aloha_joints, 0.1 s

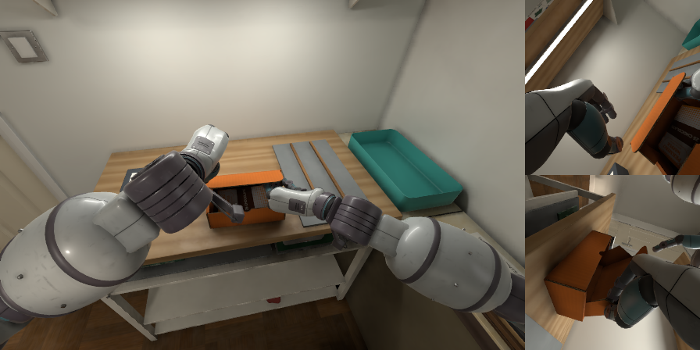R joints 43 54 -35 128 14 -24 -38, 692 -152 129, 96 -3 -28, 5 100 8, 0, tips 22 40 153, 30 57 153, 6 60 154. L joints 75 33 -54 136 2 -90 35, 670 29 249, 59 15 -79, -77 42 -49, 40, tips 22 -27 153, 30 -88 154, 6 -88 154. Torso joints 418. Base. Head -11 42. Camera 225 -16 596, 73 -14 -67, -19 -98 0
[1.311, 0.571, -0.938, 2.372, 0.031, -1.569, 0.607, 0.34, 0.022, -0.027, 0.153, 0.030, -0.088, 0.154, 0.006, -0.088, 0.154, 0.757, 0.940, -0.617, 2.232, 0.246, -0.424, -0.657, 0.00, 0.022, 0.040, 0.153, 0.030, 0.057, 0.153, 0.006, 0.060, 0.154, 0.418, 0.000, 0.000, 0.000, -0.192, 0.733]

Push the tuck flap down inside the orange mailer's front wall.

[1.323, 0.458, -0.919, 2.318, 0.019, -1.689, 0.698, 0.34, 0.022, -0.027, 0.153, 0.030, -0.088, 0.154, 0.006, -0.088, 0.154, 0.759, 0.941, -0.618, 2.229, 0.250, -0.422, -0.656, 0.00, 0.028, 0.057, 0.148, 0.029, 0.046, 0.148, 0.006, 0.056, 0.152, 0.418, 0.000, 0.000, 0.000, -0.194, 0.733]
